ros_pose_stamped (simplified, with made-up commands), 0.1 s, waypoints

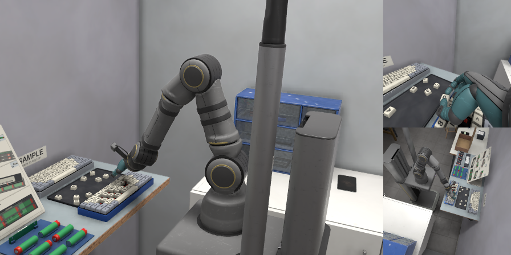R 477 -92 55, 68 14 -72, 19 -98 -1, 5, tips 14 25 90, 15 50 92, 5 36 58. Base. Camera -237 980 635, 36 -88 -31, -92 -39 4
pose: {position: {x: 0.4769, y: -0.0920, z: 0.0548}, orientation: {x: -0.923, y: -0.089, z: -0.373, w: 0.042}}
gripper: {position: 0.0053}
thumb: {thumb_x: 0.0145, thumb_y: 0.0253, thumb_z: 0.0904}
index: {index_x: 0.0150, index_y: 0.0500, index_z: 0.0924}
middle: {middle_x: 0.0053, middle_y: 0.0363, middle_z: 0.0580}
base: {forward: 0.0000, left: 0.0000, turn_left: 0.000}

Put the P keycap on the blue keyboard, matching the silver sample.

pose: {position: {x: 0.4472, y: -0.1090, z: 0.0448}, orientation: {x: -0.929, y: 0.004, z: -0.371, w: 0.000}}
gripper: {position: 0.0019}
thumb: {thumb_x: 0.0145, thumb_y: 0.0278, thumb_z: 0.0893}
index: {index_x: 0.0150, index_y: 0.0477, index_z: 0.0907}
middle: {middle_x: 0.0052, middle_y: 0.0363, middle_z: 0.0588}
base: {forward: 0.0000, left: 0.0001, turn_left: 0.000}
